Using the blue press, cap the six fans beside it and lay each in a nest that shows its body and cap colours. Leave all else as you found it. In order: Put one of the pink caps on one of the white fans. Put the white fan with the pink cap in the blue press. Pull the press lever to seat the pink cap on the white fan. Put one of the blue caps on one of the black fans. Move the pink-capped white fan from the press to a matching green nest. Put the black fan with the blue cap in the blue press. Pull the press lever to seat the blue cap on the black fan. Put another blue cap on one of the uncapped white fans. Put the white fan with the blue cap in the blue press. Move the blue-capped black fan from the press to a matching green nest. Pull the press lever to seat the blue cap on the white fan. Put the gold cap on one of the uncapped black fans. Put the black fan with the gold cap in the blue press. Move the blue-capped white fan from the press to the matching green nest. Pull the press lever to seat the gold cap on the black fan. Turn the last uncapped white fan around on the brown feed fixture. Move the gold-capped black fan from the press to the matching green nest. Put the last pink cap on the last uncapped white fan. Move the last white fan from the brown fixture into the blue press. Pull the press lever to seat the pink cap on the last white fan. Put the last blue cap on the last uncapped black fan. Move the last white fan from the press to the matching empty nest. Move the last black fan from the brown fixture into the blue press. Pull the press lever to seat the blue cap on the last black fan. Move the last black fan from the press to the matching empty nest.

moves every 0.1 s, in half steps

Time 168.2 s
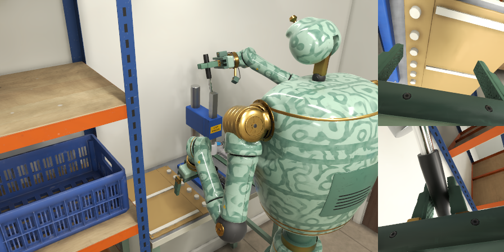C528 R510612595407507465532472409021e625635590 L502708518485597521418500442109e533686447

R507496490505500504500e511498505
R515492479510500507500
R528488461521500513500
R539486447527500517500
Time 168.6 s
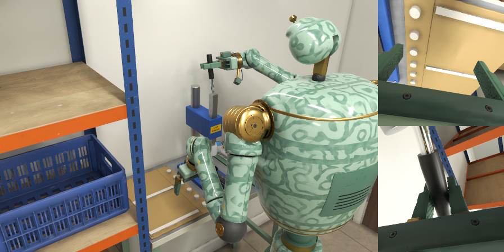C528 R514610589406504466533484407021e629637591 L501709518485597521418500442109e533686447

R543490437530498520500
R546494434532498521500
R546500434531498522500
R547506435531498522500
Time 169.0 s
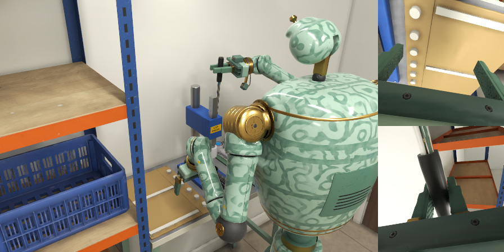C528 R524609576406497466534510406021e638644591 L502709518485597521418500442109e533686447

R546512437532498521500
R545518439530500520500
R544522440530500520500
R542528439530498520500
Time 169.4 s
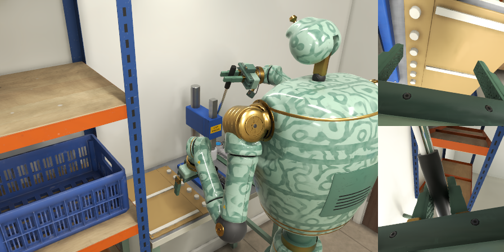C528 R533612563407490465530536412021e646653587 L502709518485597521418500442109e533686447

R543534442529498521500
R541538444529498521500
R539542447530500520500
R537546450530500520500
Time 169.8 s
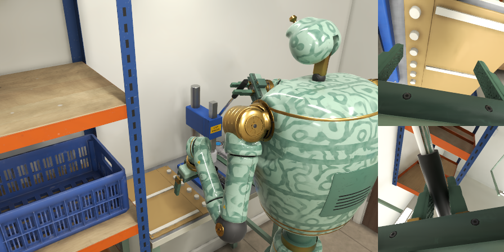C528 R541620551409484462522559423021e653664579 L502709518485597521418500442109e533686447

R534550453530500520500
R533554455529500521500
R531558458529500521500
R528562461530500520500
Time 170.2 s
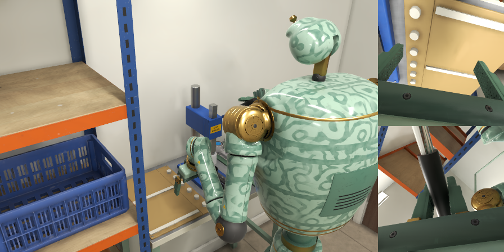C528 R548631541412478457511578438021e661673569 L502708518485597521418500442109e533686447

R525566466530500520500
R522568469530498520500
R519570474530500520500
R517574477530500520500
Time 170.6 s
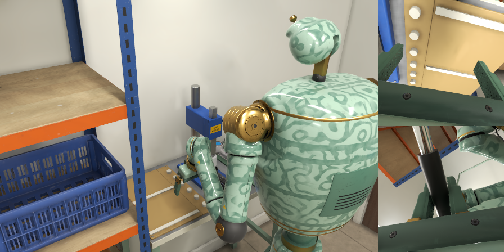C528 R553645534416475452498590457021e666682553 L502708518485597521418500442109e533686447

R513576482530500520500
R509574487530500520500
R506566492527500517500
R502556497519500514500
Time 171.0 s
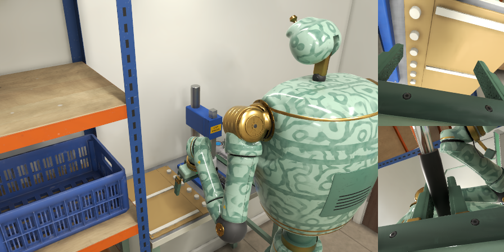C528 R555659531420474446485596476021e668687540 L502708518485597521418500442109e533686447

R500540500515500511500
R499528502511502505500
hold
hold
